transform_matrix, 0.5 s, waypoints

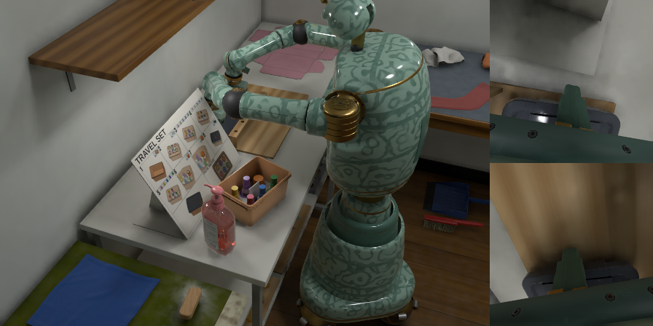R 603 -174 806, 11 0 -99, -99 1 -11, 0. L 606 71 813, 11 31 -94, 99 -1 11, 0. Base. Camera -84 1401 1898, 29 -72 -63, -93 -36 -2
right matrix: -0.013 -0.993 0.114 0.603 -1.000 0.013 -0.002 -0.174 0.000 -0.114 -0.994 0.806; gripper: 0.000
left matrix: -0.026 0.994 0.109 0.606 0.951 -0.009 0.310 0.071 0.309 0.111 -0.944 0.813; gripper: 0.000
base: 0.000 0.000 0.000

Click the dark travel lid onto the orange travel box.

right matrix: -0.012 -0.993 0.113 0.602 -1.000 0.013 0.011 -0.175 -0.013 -0.113 -0.994 0.831
left matrix: -0.021 0.994 0.109 0.604 0.953 -0.013 0.301 0.059 0.301 0.110 -0.947 0.838
base: 0.000 0.000 -0.001
